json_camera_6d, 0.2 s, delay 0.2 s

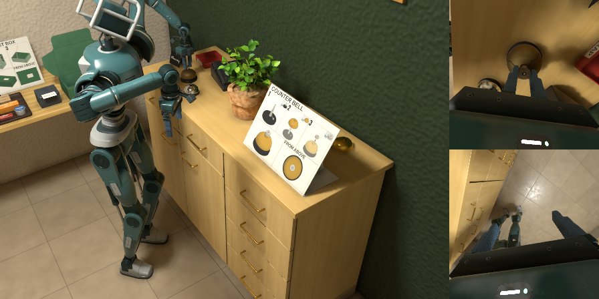R -188 -94 1670, 2 79 61, -21 60 -77, 110. L -205 -466 2472, 3 80 60, 70 -45 56, 24. Base. Camera 1223, -3 -79 -61
{"right": {"position": [-0.188, -0.094, 1.670], "rotation": [0.978, 0.107, -0.178, -0.206, 0.603, -0.771], "gripper": 0.110}, "left": {"position": [-0.205, -0.466, 2.472], "rotation": [-0.712, -0.402, 0.575, 0.701, -0.447, 0.556], "gripper": 0.024}, "base": [0.000, 0.000, 0.000]}

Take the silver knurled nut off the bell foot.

{"right": {"position": [-0.189, -0.094, 1.670], "rotation": [0.978, 0.107, -0.178, -0.206, 0.603, -0.771], "gripper": 0.110}, "left": {"position": [-0.207, -0.484, 2.458], "rotation": [-0.708, -0.408, 0.577, 0.706, -0.442, 0.553], "gripper": 0.000}, "base": [0.000, 0.000, 0.000]}
